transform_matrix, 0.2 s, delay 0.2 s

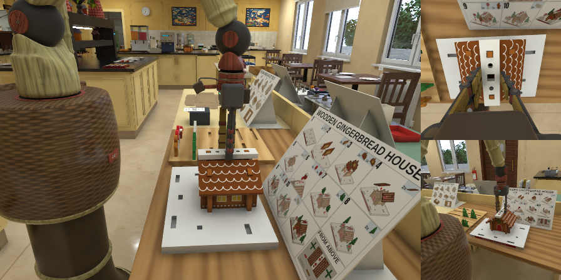R 557 -45 167, -1 0 -100, 20 -98 -1, 39. Base. Camera 594 -718 445, -12 93 -35, 99 13 1
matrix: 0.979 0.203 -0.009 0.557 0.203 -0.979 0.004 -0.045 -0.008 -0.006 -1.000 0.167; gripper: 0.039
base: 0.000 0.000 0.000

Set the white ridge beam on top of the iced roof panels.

matrix: 0.979 0.204 -0.002 0.557 0.204 -0.979 0.003 -0.045 -0.002 -0.003 -1.000 0.166; gripper: 0.055
